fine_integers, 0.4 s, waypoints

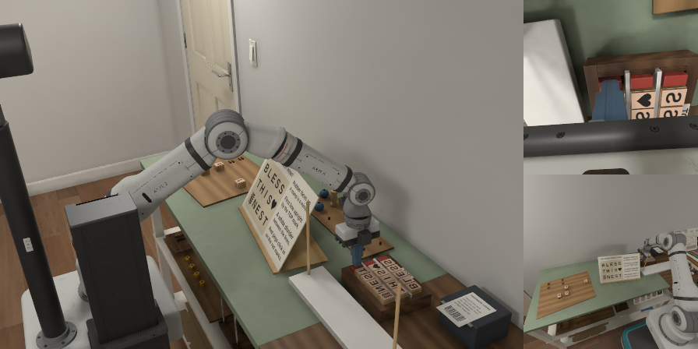R -135 -627 70, -1 0 -100, -3 -100 0, 0. Base. Camera -1149 73 978, 82 -35 -46, -42 -91 -5
-13456,-62654,6960,31395,-520,-132,0,0,0,0

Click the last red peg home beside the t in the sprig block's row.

-13387,-62716,6541,31390,-523,-135,0,-20,0,0
